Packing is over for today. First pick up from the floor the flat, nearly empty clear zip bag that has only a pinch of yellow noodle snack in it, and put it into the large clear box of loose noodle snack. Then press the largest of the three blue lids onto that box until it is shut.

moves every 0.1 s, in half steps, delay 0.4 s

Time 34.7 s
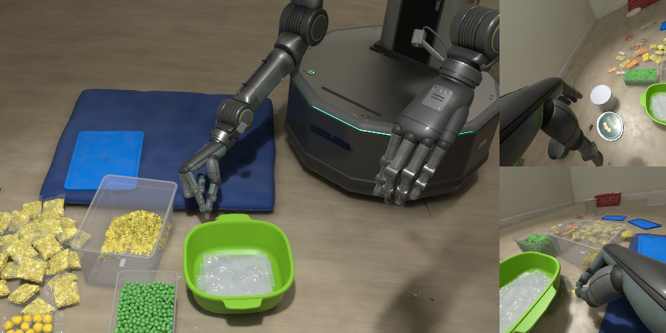C538 R487764547516575436404497473000t517545647i521558649m508552582r488549572l474547566e549690651 L575660456500600500568500574114t518513647i525376648m505375649r485375645l467377622e654657502

Ri500503500
Ri500503500
Ri500503500
Ri500503500
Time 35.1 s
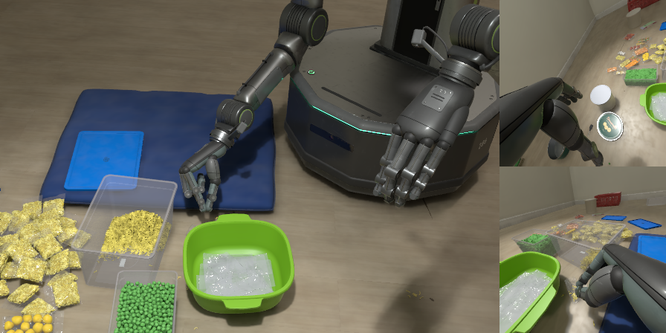C538 R487764547516575436404497473000t517545647i522558649m508552581r488549572l474547566e549690651 L575660456500600500568500574114t518513647i525376648m505375649r485375645l467377622e654657502

Ri500503500
Ri500503500
Ri500503500
Ri500503500
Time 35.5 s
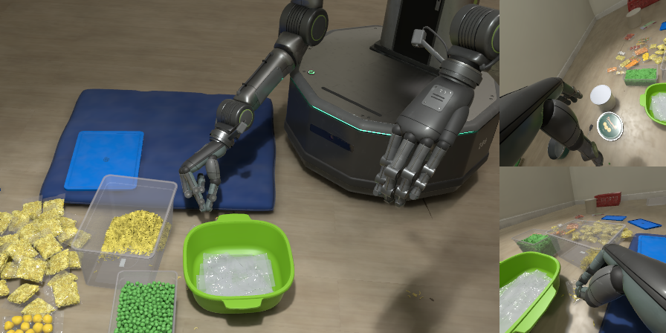C538 R487764547516575436404497473000t517545647i522558649m508552581r488549572l474547566e549690651 L575660456500600500568500574114t518513647i525376648m505375649r485375645l467377622e654657502

hold
hold
Ri500503500
Ri500503500
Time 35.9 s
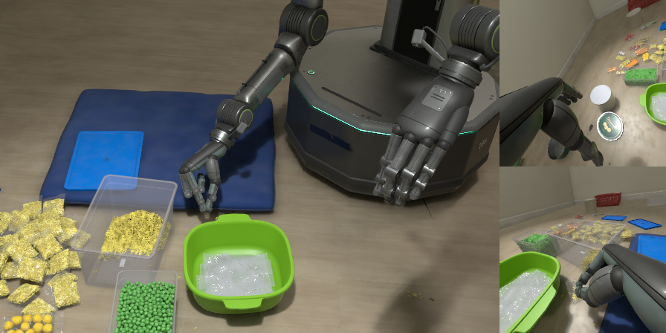C538 R487764547516575436404497473000t517545647i522558649m508552581r488549572l474547566e549690651 L575660456500600500568500574114t518513647i525376648m505375649r485375645l467377622e654657502

hold
hold
Rt500503498
hold
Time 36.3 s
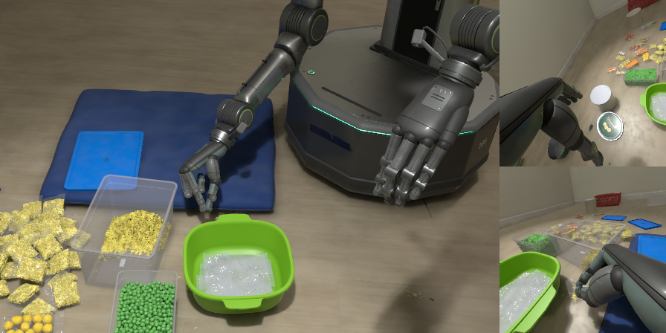C538 R487764547516575436404497473000t517545647i522558649m508552581r488549572l474547566e549690651 L575660456500600500568500574114t518513647i525376648m505375649r485375645l467377622e654657502

Rt500503499
hold
hold
hold
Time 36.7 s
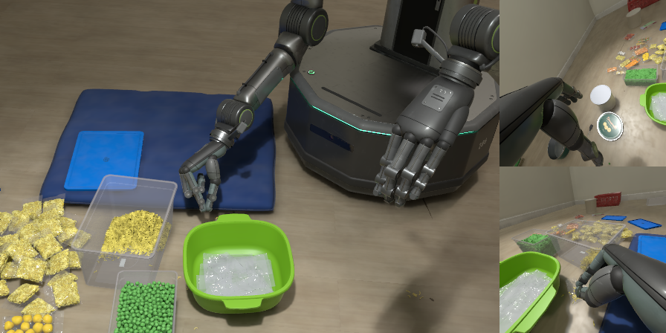C538 R487764547516575436404497473000t517545647i522558649m508552581r488549572l474547566e549690651 L575660456500600500568500574114t518513647i525376648m505375649r485375645l467377622e654657502

hold
hold
hold
hold
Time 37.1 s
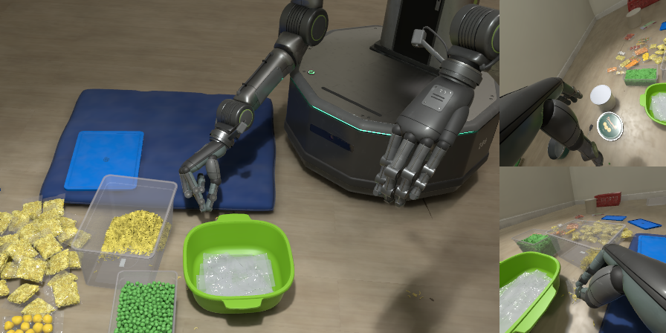C538 R487764547516575436404497473000t517544647i522558649m508552581r488549572l474547566e549690651 L575660456500600500568500574114t518513647i525376648m505375649r485375645l467377622e654657502

Rt501504499
hold
hold
Rt500504499
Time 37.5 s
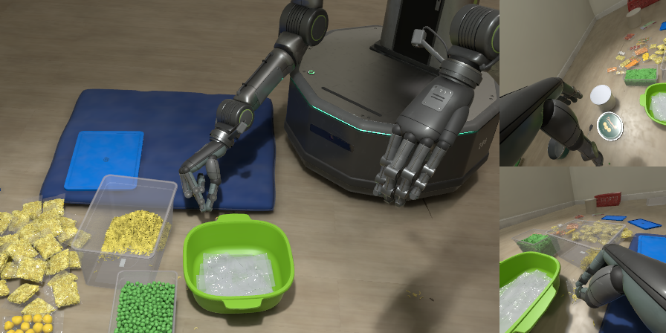C538 R487764547516575436404497473000t517544647i522558649m508552581r488549572l474547566e549690651 L575660456500600500568500574114t518513647i525376648m505375649r485375645l467377622e654657502

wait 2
R500502496t500503499i500504501
R499506489499502498500t500497500i500510502m500500502r500500501l501500501
R499510480499506498500t500487500i499521502m500500505r500500502l500500502
R499514476499508498500t500482500i498521501m500500507r500500502
R500516473501508497500i497519499r500500502l500500502
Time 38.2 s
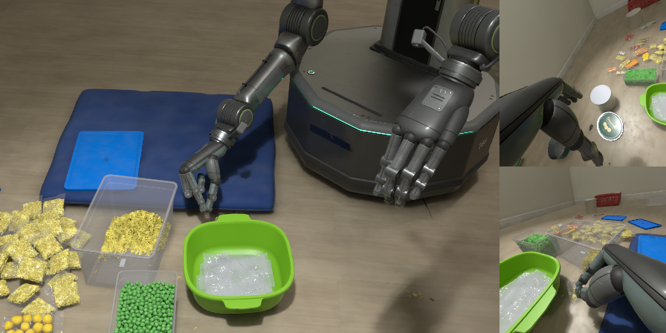C538 R487764547516575436404497473000t517544647i522558649m508552581r488549572l474547566e549690651 L575660456500600500568500574114t518513647i525376648m505375649r485375645l467377622e654657502

R499516471501508497500t500494500i497509499r500500502l501500502
R499518471501508497500i499504500r500500502
R498516470499510498500t501501501i499500500r500500502l500500502
R498516474499510498500r500500502l500500502
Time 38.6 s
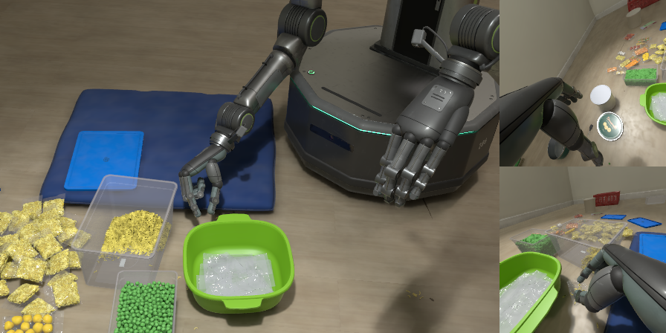C538 R487765545515575435403498475007t517537647i521571651m508552585r488549574l474547567e548690648 L575660456500600500568500574114t518513647i525376648m505375649r485375645l467377622e654657502

R498514479499510498500t501502500r500499502
R497512481499508498500l501499501
R495512482502510499500t500501500
R494514483504510500500
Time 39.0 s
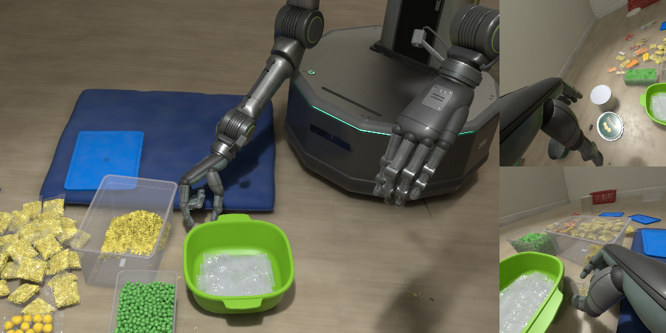C538 R486769540513575435402499480023t517527647i519584650m508552588r488549577l474547570e545688642 L575660456500600500568500574114t518513647i525376648m505375649r485375645l467377622e654657502

R491516482507512501500t500501500
R489518483512512501500t500501500
R488520481516512501500
R490520485519510502500
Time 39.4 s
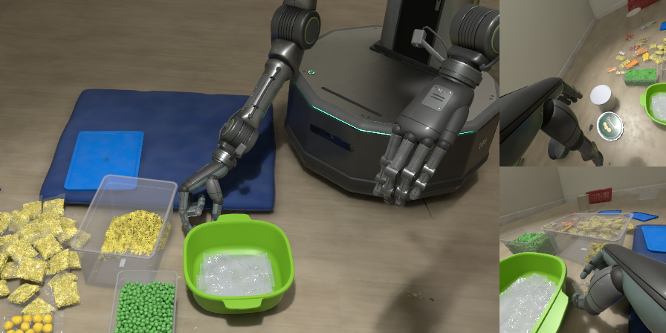C538 R486772536510574434401500485021t518529647i518584650m508552588r488548579l475546571e542686636 L575660456500600500568500574114t518513647i525376648m505375649r485375645l467377622e654657502

R493518490517508502500
R495514496
R499510498507504501500i500499499
hold
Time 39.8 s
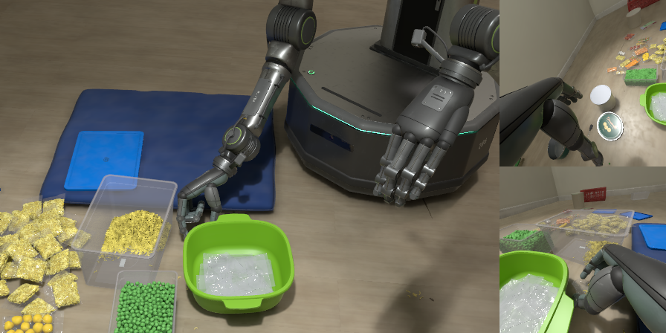C538 R484775533506578437400500491020t518530648i518584650m508552588r488548579l475546571e538682629 L575660456500600500568500574114t518513647i525376648m505375649r485375645l467377622e654657502

hold
Rt500501500i500498500l500500499
Rt500504499i500495499m500500497r500500497l500501497
R500496500i500495499m500500496r500500496l501500497
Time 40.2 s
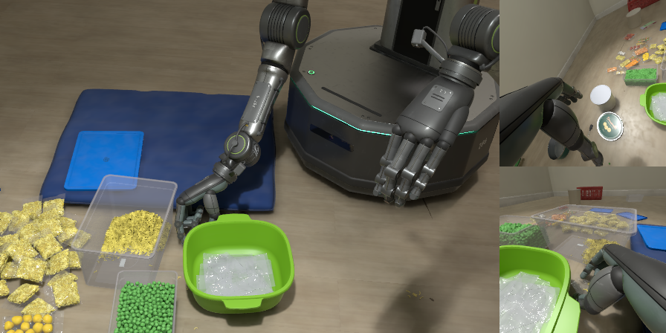C538 R483778532503582443400500495020t518530648i518583650m508552588r488548579l475546571e534677620 L575660456500600500568500574114t518513647i525376648m505375649r485375645l467377622e654657502

Rt500504499i500496499m500500496l501501497
Rt500502500m500500496r500500496l501501497
Rm500500496l500500497
Ri500499500r500501497l500500497
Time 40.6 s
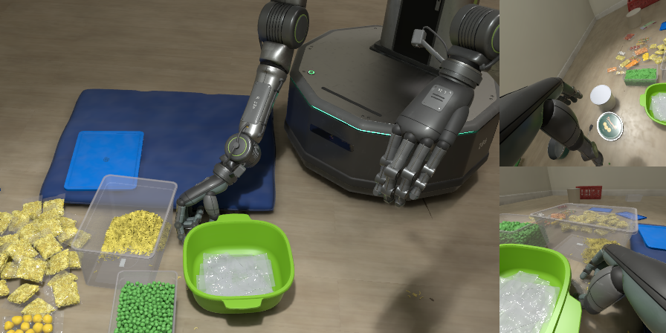C538 R483779532502583444400500496017t518531647i519581649m508552587r488548578l474546570e533676619 L575660456500600500568500574114t518513647i525376648m505375649r485375645l467377622e654657502

Rt500499501i500501501l500501499
R501498502m500500501r500501500l500501500
R501500502m500500502r500501502l501500502
Ri499499500m500500503r500500502
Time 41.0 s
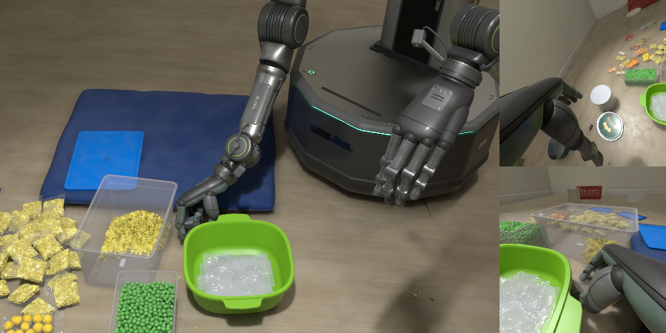C538 R483779532502583444400500495012t518535647i519577648m508552582r488548573l475547566e533676618 L575660456500600500568500574114t518513647i525376648m505375649r485375645l467377622e654657502

R501500502m500500503r500500502l501499502
R501500502r500500502l500499502
Rm500500502r500500502
Rl500500502
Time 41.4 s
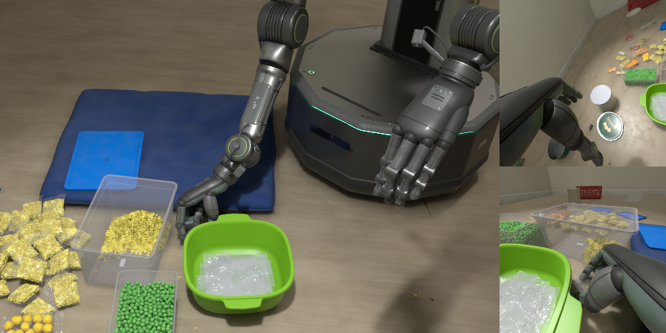C538 R483779532502583444400500495013t518534648i519578649m508552582r488549573l474548565e532675618 L575660456500600500568500574114t518513647i525376648m505375649r485375645l467377622e654657502

Rm499500502r500500501
Rr500500501
hold
hold
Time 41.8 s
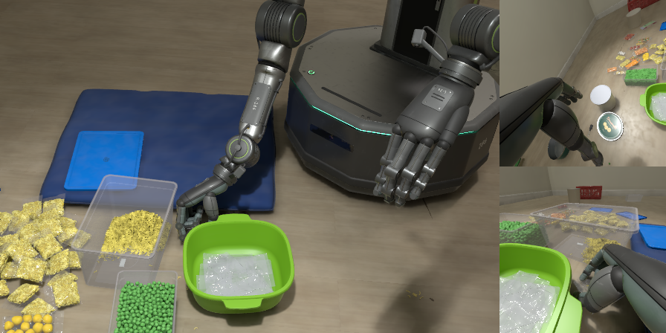C538 R483779532502583444400500496013t518533648i518577649m508551584r488548575l475547568e531674616 L575660456500600500568500574114t518513647i525376648m505375649r485375645l467377622e654657502

hold
Rr500500501
hold
Rm500501501
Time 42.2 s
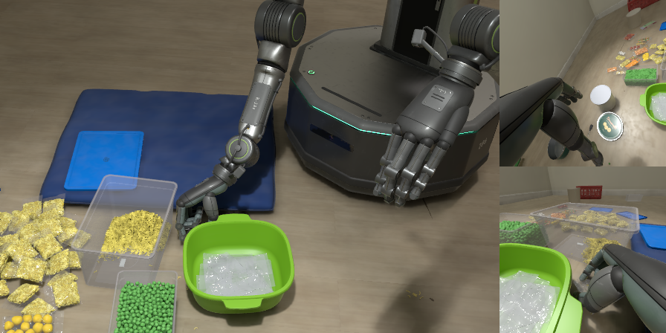C538 R483779532502583444400500495013t518533648i518577649m507551586r488548577l475547569e531674616 L575660456500600500568500574114t518513647i525376648m505375649r485375645l467377622e654657502

hold
hold
Rt500501500
Rt500505499i501496499m500500499r500500499l500500499
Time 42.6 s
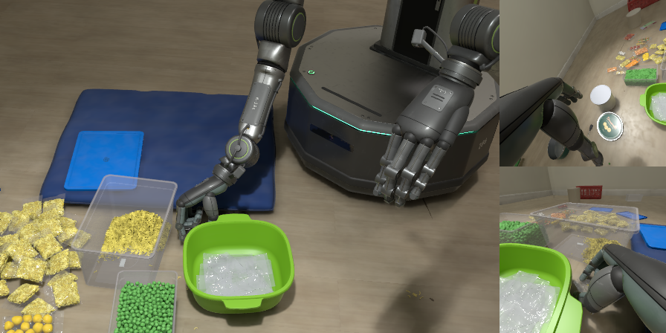C538 R483779532502583444400500495013t518533648i518577649m507551586r489548577l475547569e531674616 L575660456500600500568500574114t518513647i525376648m505375649r485375645l467377622e654657502

R502496504t500507499i501494499m500500496r500500496l501500497
hold
Rm500500496r500500497l501501497
R501496502m500500496r500500497l500501497
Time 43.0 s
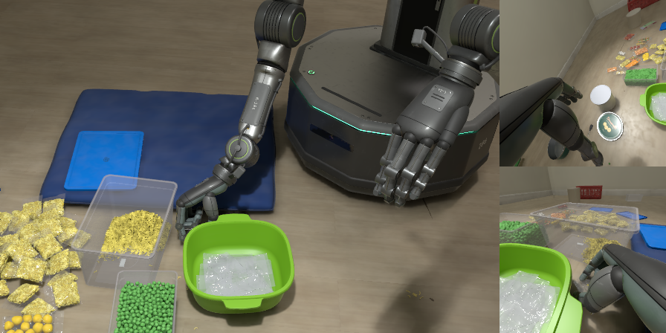C538 R483779532502583444400500495013t518533648i518577649m507552587r489548577l475547569e531674616 L575660456500600500568500574114t518513647i525376648m505375649r485375645l467377622e654657502

Rt499500500i499500500
R501498502r499501498
R501500502
Rm500500501r500501500l500500501
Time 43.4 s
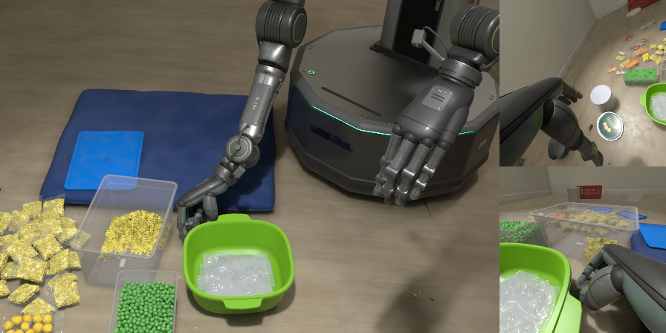C538 R483780532502583444400500495004t519540647i519571648m507552582r489548574l475547566e531675617 L575660456500600500568500574114t518513647i525376648m505375649r485375645l467377622e654657502

hold
Rt500501500i500499500
Rt500502500l501500500
Ri500498500m500501499r499500499l501500499
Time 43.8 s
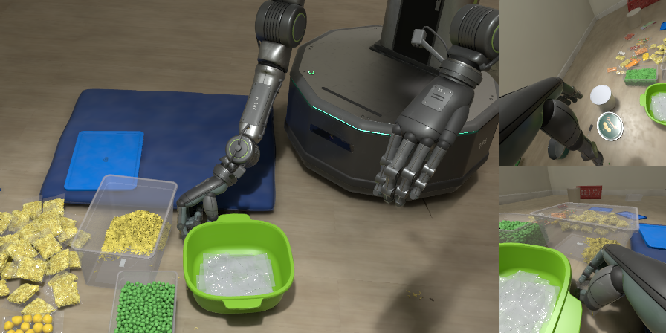C538 R483780532502583444400500496003t518540647i519571648m507552580r488549571l475548564e531674616 L575660456500600500568500574114t518513647i525376648m505375649r485375645l467377622e654657502

Rt499503499i500497499m500501498r499501498l500501498
Rt499504499m500501497r500501497l500501498
Rm500500497l500501498
Ri500499500m500500498r500501498
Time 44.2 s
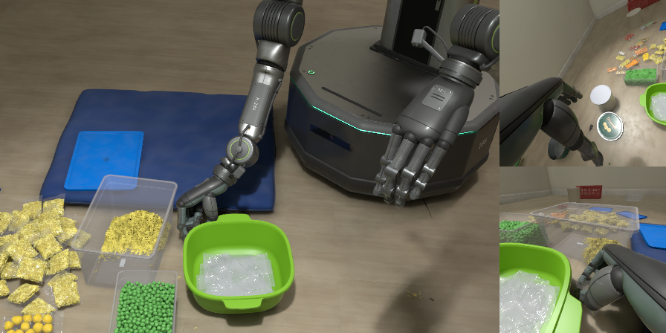C538 R483780532503583444400500495003t519541647i519570648m508552580r489549571l474548565e530673614 L575660456500600500568500574114t518513647i525376648m505375649r485375645l467377622e654657502

hold
Rm500500499
hold
Ri500499500
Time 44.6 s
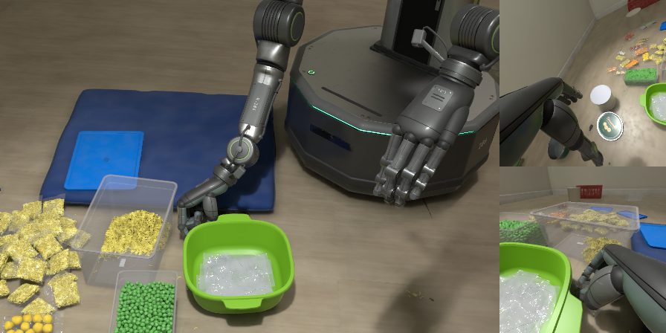C538 R483780532503583444400500495000t519542647i519567647m508553577r488550569l474549562e530673614 L575660456500600500568500574114t518513647i525376648m505375649r485375645l467377622e654657502

hold
R501494502e506508508
R499490503t499503499e521522527
R500484504498498501500l500500499
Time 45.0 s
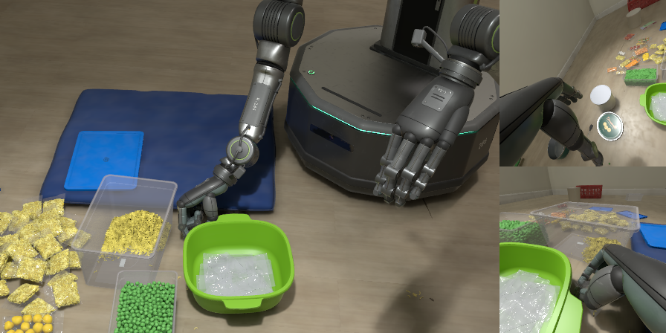C538 R483780532503583444400500495000t519542647i519566647m508553576r488551568l474549562e530673614 L575660456500600500568500574114t518513647i525376648m505375649r485375645l467377622e654657502

R504474507491496500500t500501500
R506468512486492498500l501500500
R510466515479490499500t500501500
R510468520479488499500i500499500
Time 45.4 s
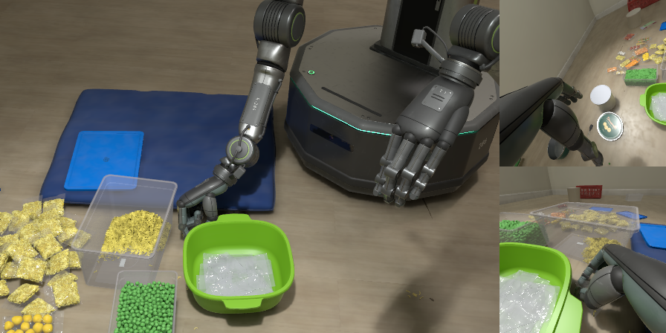C538 R483780532502583444400500496000t519544646i520566647m508553576r488551568l474549562e531674615 L575660455500600500568500574114t518513647i525376648m505375649r485375645l467377622e654657502

R511472521484488499500
R509474522488488499500
R508476520493490499500t500501500
R506478517496490500500t500499501i500501501m500500501
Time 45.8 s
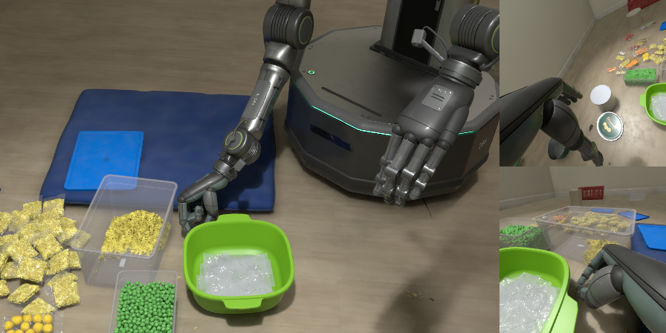C538 R484776533505580440400500492000t519545646i520566647m508553576r488551568l474549561e537681627 L575660456500600500568500574114t518513647i525376648m505375649r485375645l467377622e654657502

R506482512498492501500t500498501i500502501m500500502r500499501l500499501
R505486509498492501500m500500503r500499502l500499502
Ri499500500m500500503r500499503l501499503
R502494504t499500500i500499500m500500503
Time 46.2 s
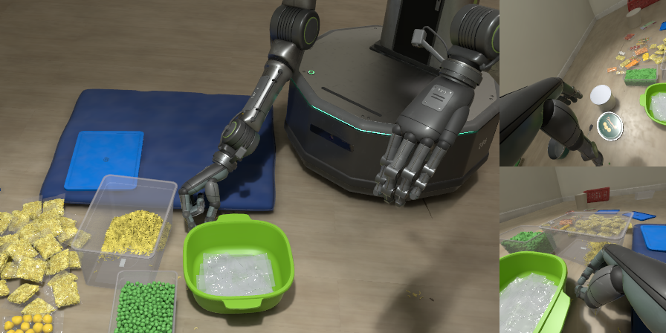C538 R486772536510575435401500486000t519546646i520565647m508553576r488551568l474549561e542685636 L575660456500600500568500574114t518513647i525376648m505375649r485375645l467377622e654657502

Rt499498501i499502501m499499510r500498509l501498508
Rt499501501i500499501
Rt500502501i500498501m500500506
Rt500504500i500496500l500500501
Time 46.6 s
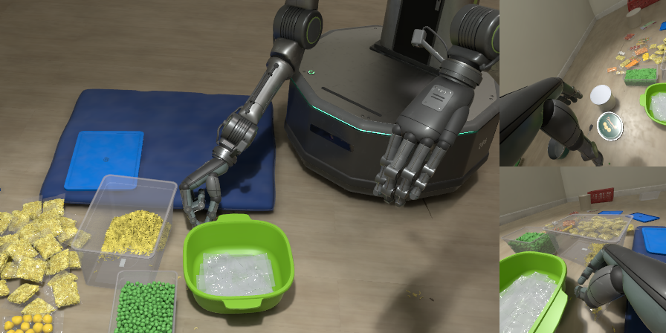C538 R487770537512575435402500482000t519544647i520567648m508553578r488550569l474548563e544687639 L575660456500600500568500574114t518513647i525376648m505375649r485375645l467377622e654657502

Rt500505500i501495500
Rt500504500i501495500
Rt500502500i500497500
Rt501504498i501494498m500500499r500500499l500500499
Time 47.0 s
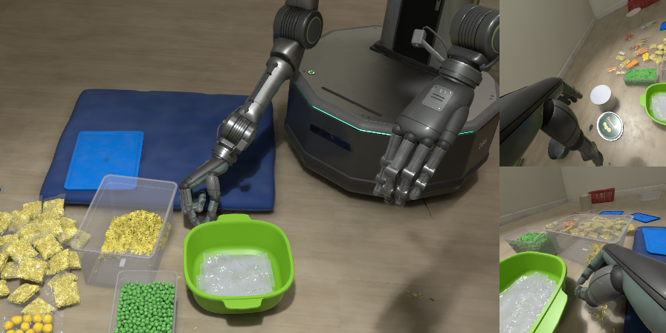C538 R487770538512575435402500481000t518545648i519567649m507552588r488548579l475546571e544687640 L575660456500600500568500574114t518513647i525376648m505375649r485375645l467377622e654657502

Rt501505498i501494498m500500496r500500497l500501497
Rt500505499r500500496l501500497
Rt500506499i500499500r500501497l501501498
Rt500506499r500501500
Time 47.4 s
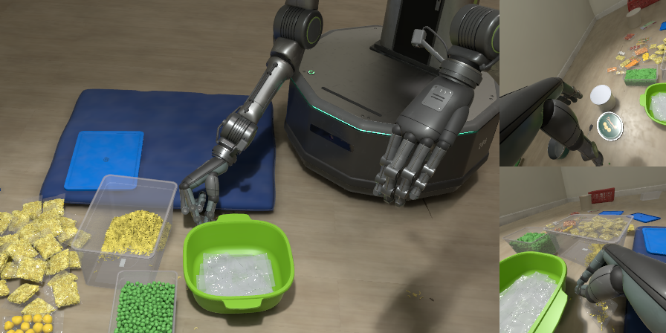C538 R487770538512575435402500481000t518548648i520563650m508552588r488548579l475546571e544687640 L575660456500600500568500574114t518513647i525376648m505375649r485375645l467377622e654657502

Rt500505499i500501500m500500502r500500502l500500501
Rt500505498i500498499
Rt500504499i500499500m500500501r500500501
Rt500503499i500501500m500500501l500500501
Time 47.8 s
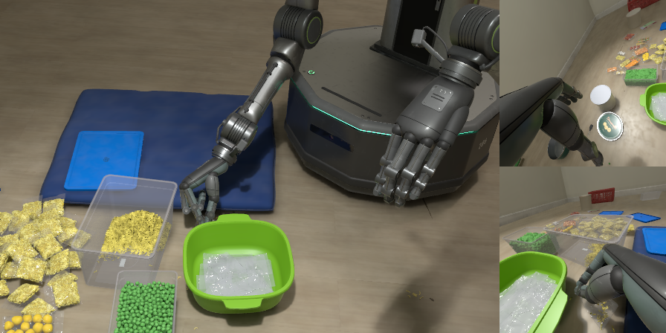C538 R487770538512575435402500481000t518546649i520559649m508552585r488548575l475547568e544687640 L575660456500600500568500574114t518513647i525376648m505375649r485375645l467377622e654657502

Rt500504499i501500500r500500501
Rt500505499
Rt500504499
Rt500503499i499501500
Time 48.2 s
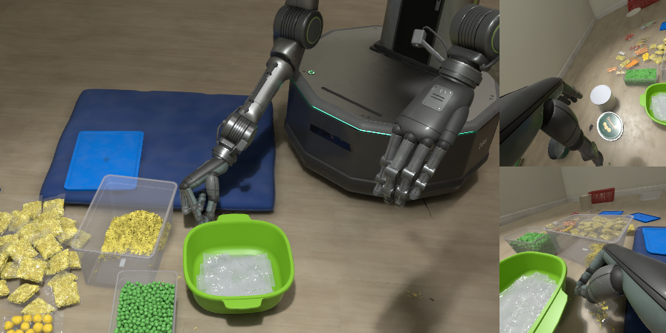C538 R487770538512575435402500481000t518547649i520560649m508552586r488548577l475547569e544687640 L575660456500600500568500574114t518513647i525376648m505375649r485375645l467377622e654657502

Rm500500501
Rl500500501
Rt500504499i500501500
hold
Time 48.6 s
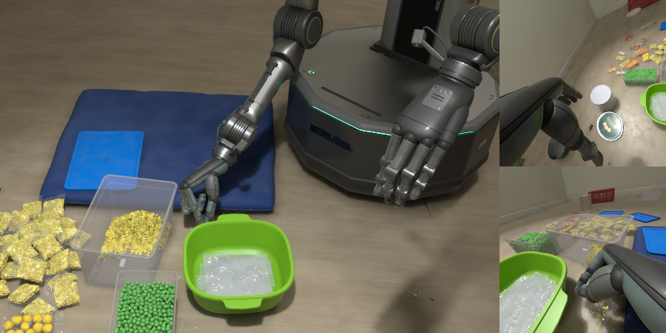C538 R487770538512575435402500481000t518547649i521561649m508552587r489548578l475547570e544687640 L575660456500600500568500574114t518513647i525376648m505375649r485375645l467377622e654657502

hold
Rt500503499
Rt500502499i500502501
Rt500503499r500500501
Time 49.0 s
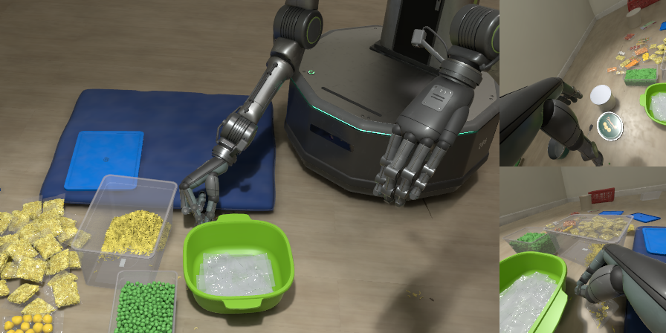C538 R487770538512575435402500481000t517546649i520561649m508552588r489548578l475547570e544687640 L575660456500600500568500574114t518513647i525376648m505375649r485375645l467377622e654657502

Rt500504499i500501500
Rt500506498i500497499m500500498r500500499l501500498
Rt500505498i500498499m500500497r500500497
Rt500504499i500501500m500500498
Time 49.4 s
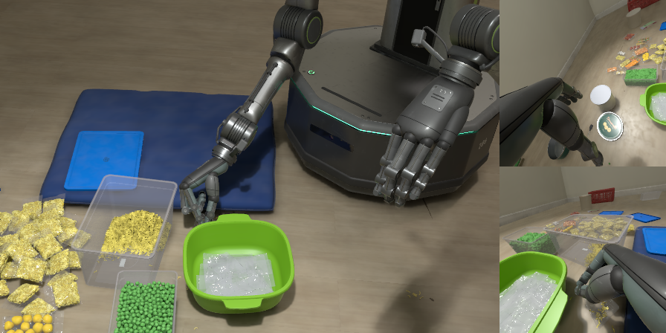C538 R487770538512575435402500481000t517546649i520560649m508552588r489548578l474547571e544687640 L575660456500600500568500574114t518513647i525376648m505375649r485375645l467377622e654657502

Ri500501500l500500499
Rt500503499r499500500
Ri500502501m500500501r500500501l500500501
Rm500500502r500500502
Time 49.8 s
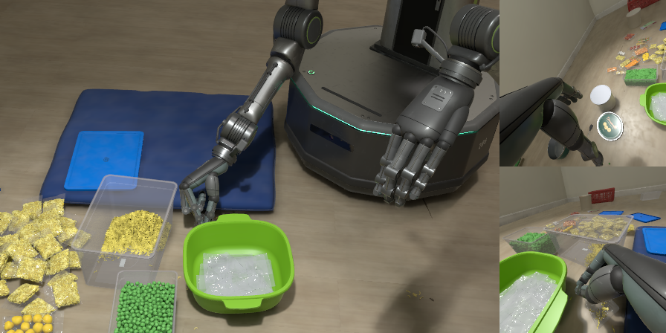C538 R487770538512575435402500481000t517547648i520560649m508552586r489548577l475547569e544687640 L575660456500600500568500574114t518513647i525376648m505375649r485375645l467377622e654657502

Rt500505499i500501500r500500501
Rt501506498i501498499m500500499r500501499l500500499
Rt501505498m500500497r500501497l500500498
Rt501503499i500502500
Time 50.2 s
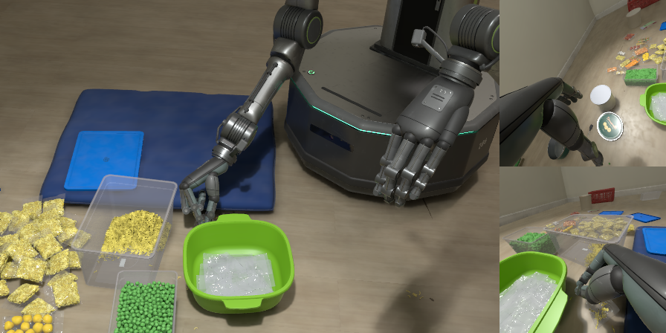C538 R487770538512575435402500481000t517546648i520560649m508552585r488548576l475547568e544687640 L575660456500600500568500574114t518513647i525376648m505375649r485375645l467377622e654657502

Ri499502500m500500499r499500500l501500500
Rt500504499m500500501r500500501
Ri500502500l500500501
hold
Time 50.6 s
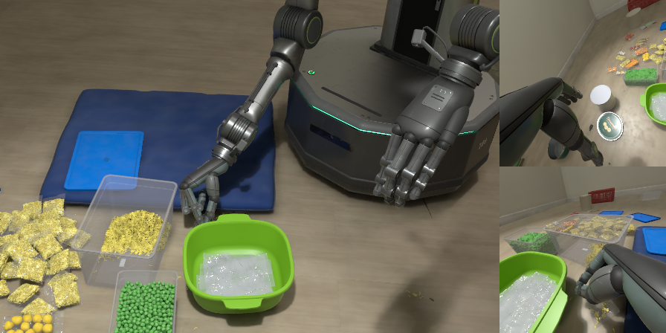C538 R487770538512575435402500481000t517547648i521560649m508552585r488548576l475547568e544687640 L575660456500600500568500574114t518513647i525376648m505375649r485375645l467377622e654657502

Rt500504498
hold
hold
Rt501505499i500501500m500500499l501500499
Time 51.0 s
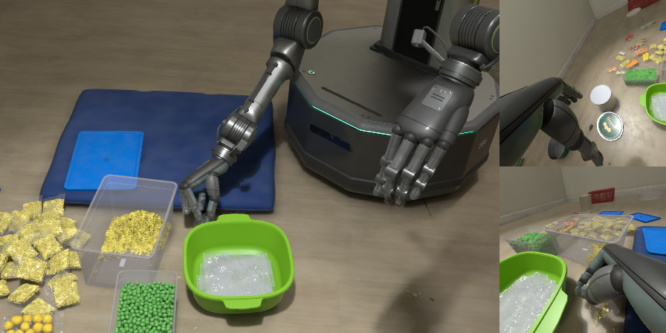C538 R487770538512575435402500481000t517546648i521560649m508552585r488549575l475547568e544687640 L575660456500600500568500574114t518513647i525376648m505375649r485375645l467377622e654657502

Rm500500498r500500498l501500498
Rm500500497l500501498
Rt500504498i500502500m500500498
Rm500500499
